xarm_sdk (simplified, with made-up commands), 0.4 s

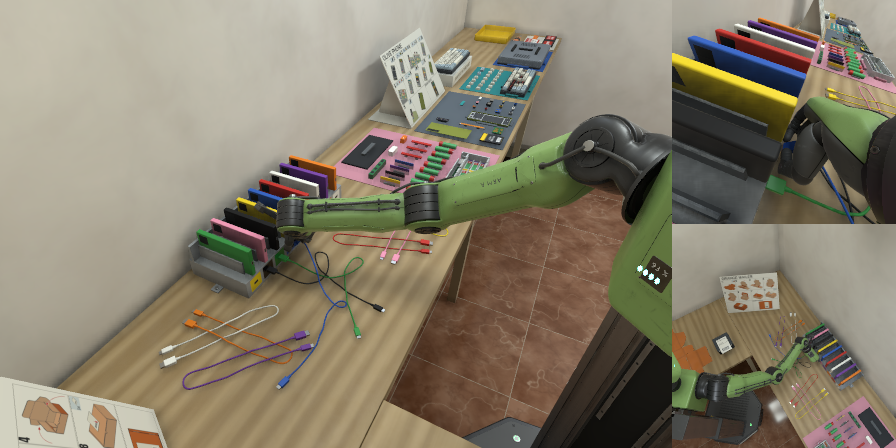R 437 -651 32, 27 -21 -94, -77 -64 -8, 4, tips 13 34 106, 18 60 109, 7 46 62, -10 44 56. Base. Camera 625 191 789, -27 -73 -63, -93 37 -2
arm.set_servo_cartesian([437.2, -651.5, 32.1, -175.0, -19.5, -52.1])
arm.set_gripper_position(34)
arm.move_thumb(12.6, 33.8, 106.3)
arm.move_index(18.2, 59.7, 108.6)
arm.move_middle(6.6, 45.7, 61.6)
arm.move_ring(-10.0, 43.6, 55.5)
base.move(0.0, 0.0, 0.0)

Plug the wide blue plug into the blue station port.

arm.set_servo_cartesian([437.4, -651.8, 28.2, -174.9, -19.6, -51.9])
arm.set_gripper_position(0)
arm.move_thumb(20.6, 57.3, 91.4)
arm.move_index(23.2, 36.5, 92.4)
arm.move_middle(6.5, 45.4, 62.2)
arm.move_ring(-9.9, 43.5, 55.9)
base.move(-0.1, 0.0, 0.0)
